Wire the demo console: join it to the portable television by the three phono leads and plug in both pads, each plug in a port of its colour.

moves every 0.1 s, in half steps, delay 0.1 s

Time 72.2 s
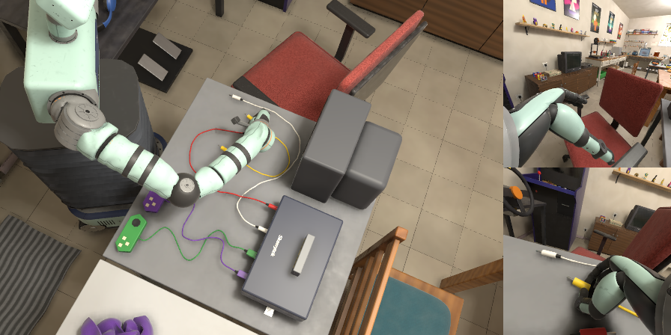C567 R520827432463587531564500577002t515528590i515549591m506536557e471775350 L487768524544565439417503444080t513510603i518411604m503411605e387759577

R498476498500498498500t500503499i500497499
R498468496495490492500m500501499
R497466492491478487500
R499476490488466479500e511478511
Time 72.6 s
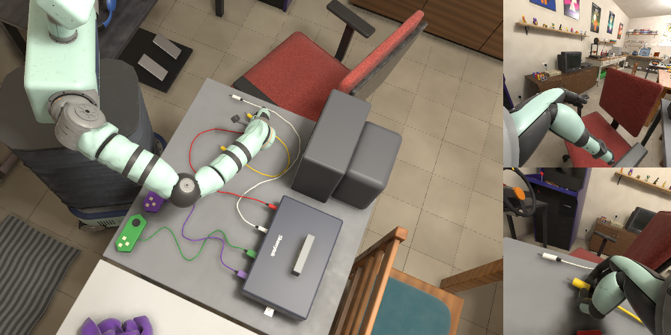C567 R520823432464589529561499579002t515528590i515549592m506537557e471772349 L487768524544565439417503444080t513510603i518411604m503411605e387759577

R501484486485458473500
R502488482481450472500
R506488479481446470500
R510486477481444470500
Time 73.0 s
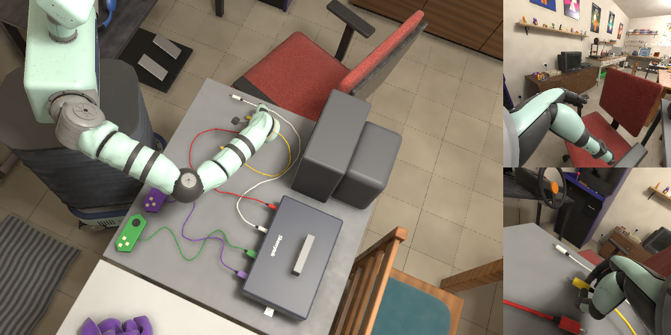C567 R521820428476597508534501594002t515528590i515549592m506537556e473768352 L487768524544565439417503444080t513510603i518411604m503411605e387759577

R509486475481442470500t501504498i501496498m500500499
R512486477481442472500t501505498i501495498m500500498
R514486476479442474500
R514488476479440474500t500506498i501495497m500500498
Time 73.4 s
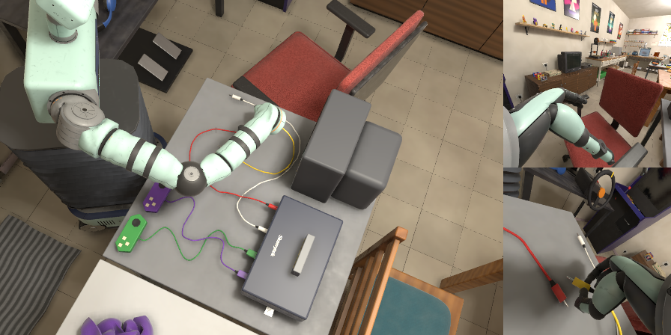C567 R524818422500599488492511599002t515528590i515548591m506537556e476765355 L487768524544565439417503444080t513510603i518411604m503411605e387759577

R516488476479440476500i501494497
R516490478480440478500m500500498
R518490478480440480500t501506497
R518492478478440482500
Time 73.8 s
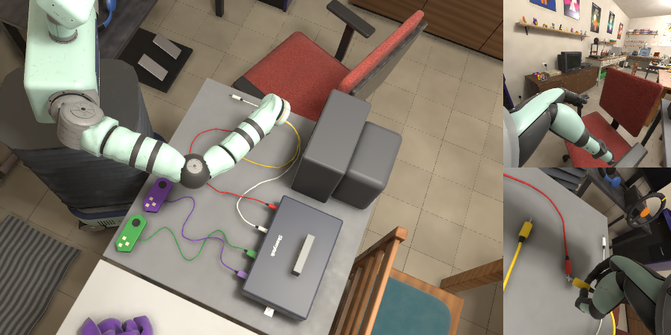C567 R529816417526594479452531582002t515529590i515548591m506537553e478763359 L487768525544565439417503444080t513510603i518411604m503411605e387759577

R518494478476438482500e508488523
R520496478476438484500e508488523
R518496480477438488500
R518498480475438491500
